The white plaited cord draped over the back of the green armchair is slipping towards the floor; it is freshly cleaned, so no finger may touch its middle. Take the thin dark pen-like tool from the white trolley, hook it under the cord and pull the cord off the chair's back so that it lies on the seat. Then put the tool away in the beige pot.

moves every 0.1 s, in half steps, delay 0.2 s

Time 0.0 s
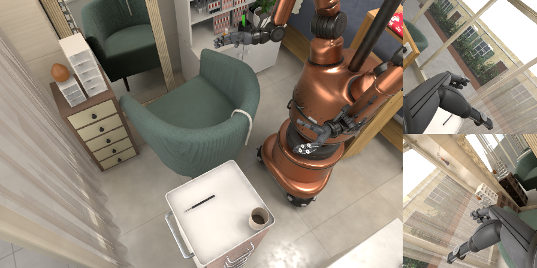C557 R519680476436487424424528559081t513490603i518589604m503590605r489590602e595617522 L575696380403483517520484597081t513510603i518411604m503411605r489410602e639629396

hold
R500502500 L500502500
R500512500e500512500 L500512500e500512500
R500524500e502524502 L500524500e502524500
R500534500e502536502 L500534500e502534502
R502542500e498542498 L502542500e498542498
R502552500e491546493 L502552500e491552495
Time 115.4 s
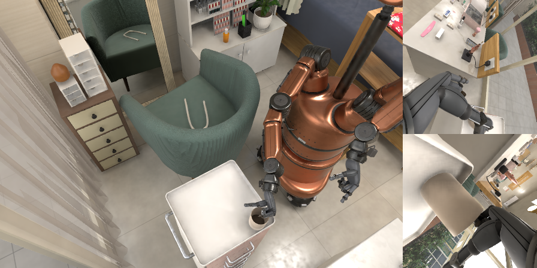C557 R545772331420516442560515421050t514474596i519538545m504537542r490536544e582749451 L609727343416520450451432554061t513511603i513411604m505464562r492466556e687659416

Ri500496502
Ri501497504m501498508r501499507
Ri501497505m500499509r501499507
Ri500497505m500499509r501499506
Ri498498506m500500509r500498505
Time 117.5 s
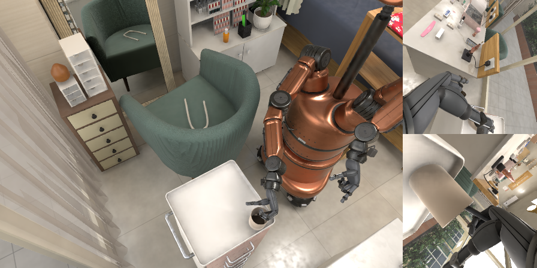C557 R546766331420516442560515421040t514474596i517526574m505528577r492526573e580745452 L609727343416520450451432554061t513511603i513411604m505464562r492466556e687659416

R515456495
R518452499
R519450503
R516448509
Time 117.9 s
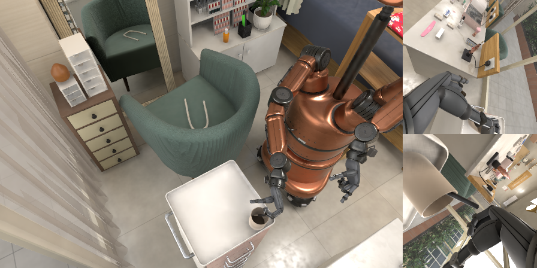C557 R549757330420516442560515422040t514474596i516526577m505528577r492526573e580738451 L609727343416520450451432554061t513511603i513411604m505464562r492466556e687660416

R515450514
R513458514
R510470510
R505484505
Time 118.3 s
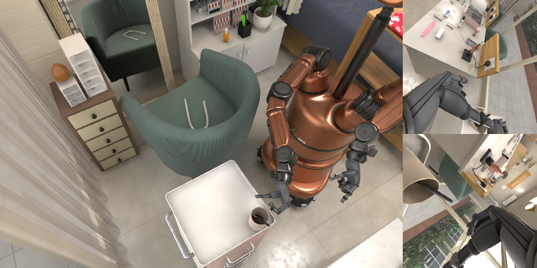C557 R553745332420516442560515421040t514474596i517526577m505528577r492526573e577731454 L609727343416520450451432554061t513511603i513411604m505464562r492466556e687659416

hold
hold
hold
R502494514502500502500t531527506i502519508m499520511r498519511
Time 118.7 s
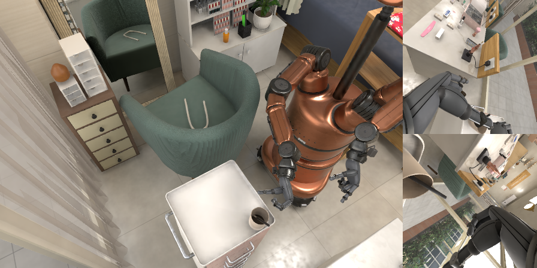C557 R554742333420516442560515422040t514474596i517526577m505528577r492526573e576729455 L609727343416520450451432554061t513511603i513411604m505464562r492466556e687659416

R503488528504500501500t551559496i503540511m499540516r497537516
R502482544508500501500t544587477i502536509
R500480557512498500500t514582466i501522503
R498478571516498499500i500509500m500510501r499509500
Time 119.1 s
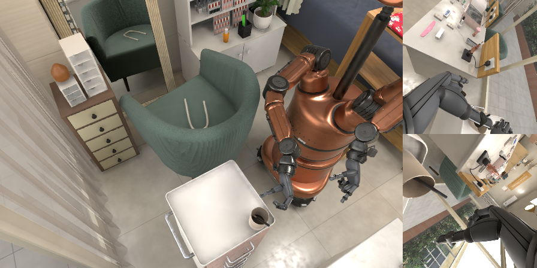C557 R554741337420517442560517422031t555510600i519552588m504554591r490550587e574728458 L609727343416520450451432554061t513511603i513411604m505464562r492466556e687660416

R494480582520498501500t488526485r500505500
R489484587527498501500t493509495m500503500
R483488590531496501500t495504499
R479492591533496500500t497502500
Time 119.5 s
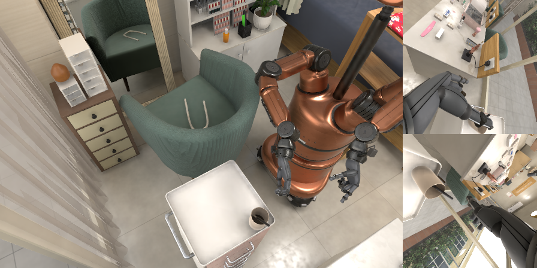C557 R553736355421525444561529427000t557579567i519567588m504570593r489565589e564715474 L609727343416520450451432554061t513511603i513411604m505464562r492466556e687659416

R477496591533496500500
R478498583531498501500
R482496570526498499500
R485496553520498499500
